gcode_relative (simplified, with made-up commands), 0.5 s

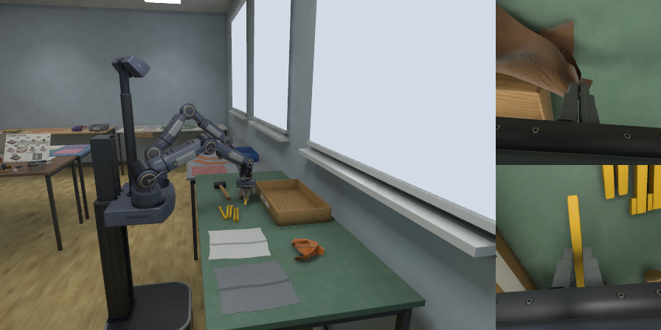R 594 57 43, 0 0 -100, -97 26 0, 11. L 597 326 143, 39 0 -92, -3 100 -1, 2. Base. Camera 312 -1622 688, 17 95 -25, 99 -17 0

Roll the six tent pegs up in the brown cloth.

T1 G91 G1 X-3.1 Y-11.9 Z2.3 A0.0 B0.0 C0.0 S0.0
T2 G91 G1 X0.0 Y0.0 Z0.0 A0.0 B0.0 C0.0 S0.0
